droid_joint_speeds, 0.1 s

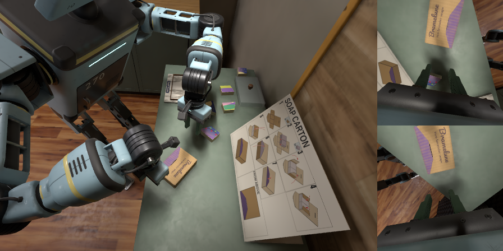R joints 102 46 -68 108 86 -101 -21, 482 -220 130, -6 6 -100, 98 -17 -7, 42. L joints 121 17 -93 95 89 -83 -23, 504 10 132, 6 -7 -100, -98 19 -8, 42. Torso joints 371. Base. Camera 673 -382 695, -26 55 -79, 87 49 5

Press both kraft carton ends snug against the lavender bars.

[0.06, -0.02, 0.03, -0.02, 0.06, -0.08, 0.02, 0.25, 0.03, 0.04, 0.05, 0.02, 0.06, -0.04, -0.02, 0.25, -0.001, 0.000, 0.000, 0.00]
